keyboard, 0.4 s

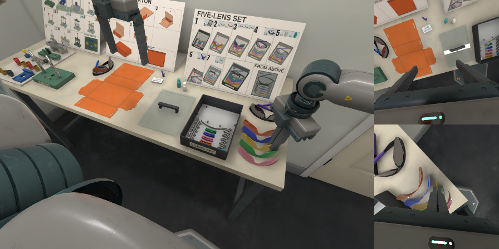R 284 495 318, 0 100 0, 24 0 -97, 2. L -194 305 551, 0 100 0, 85 0 -52, 128. Base. Camera 524, 0 77 64, 100 0 0

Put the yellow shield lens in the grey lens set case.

R> r14 x2
